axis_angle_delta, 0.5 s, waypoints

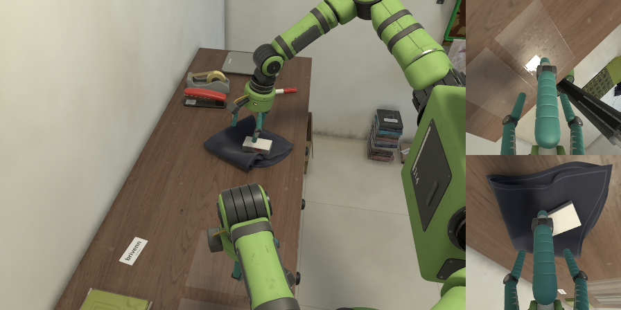R 487 -371 70, 17 -2 -98, -98 9 -17, 84. L 421 105 132, 0 -34 -94, -21 -92 33, 75. Camera 371 559 769, 13 -75 -65, -98 -18 1

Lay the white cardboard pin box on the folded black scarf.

right position: -0.7 0.1 9.3; rotation: 0.22 0.73 0.64 0.1; gripper: 8.3
left position: 0.0 0.0 0.0; rotation: 0.45 0.89 -0.05 0.1
